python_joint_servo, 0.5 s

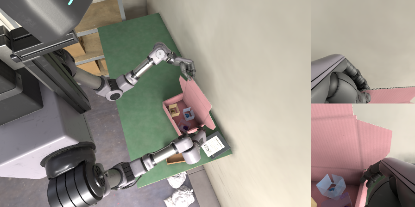R joints 3 -5 93 27 -57 12, 513 -126 97, 3 63 -78, 99 -11 -5, 66, tips 15 5 124, 24 87 126, 5 86 125, -11 40 66, -27 38 60. L joints 21 -2 100 40 -75 26, 599 89 299, -1 -81 -59, -100 0 2, 0, tips 15 -40 124, 21 -52 124, 5 -52 126, -11 -40 59, -27 -37 54. Torso joints 634. Base. Camera 220 -311 1057, 17 41 -90, 90 -44 -3
right.servo_j([0.051, -0.080, 1.625, 0.468, -0.994, 0.214])
right.gripper.move(0.066)
right.move_thumb(0.015, 0.005, 0.124)
right.move_index(0.024, 0.087, 0.126)
right.move_middle(0.005, 0.086, 0.125)
right.move_ring(-0.011, 0.040, 0.066)
right.move_little(-0.027, 0.038, 0.060)
left.servo_j([0.372, -0.042, 1.737, 0.694, -1.307, 0.454])
left.gripper.move(0.000)
left.move_thumb(0.015, -0.040, 0.124)
left.move_index(0.021, -0.052, 0.124)
left.move_middle(0.005, -0.052, 0.126)
left.move_ring(-0.011, -0.040, 0.059)
left.move_little(-0.027, -0.037, 0.054)
torso.move(0.634)
base.move(0.000, 0.000, 0.000)

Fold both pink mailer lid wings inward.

right.servo_j([0.038, -0.083, 1.612, 0.474, -0.956, 0.181])
right.gripper.move(0.051)
right.move_thumb(0.004, 0.019, 0.123)
right.move_ring(-0.011, 0.040, 0.067)
right.move_little(-0.027, 0.038, 0.059)
left.servo_j([0.166, -0.023, 1.895, 0.832, -1.039, 0.157])
left.move_thumb(0.018, -0.061, 0.115)
left.move_index(0.020, -0.044, 0.121)
left.move_middle(0.005, -0.040, 0.119)
left.move_ring(-0.011, -0.041, 0.057)
left.move_little(-0.027, -0.039, 0.052)
torso.move(0.633)
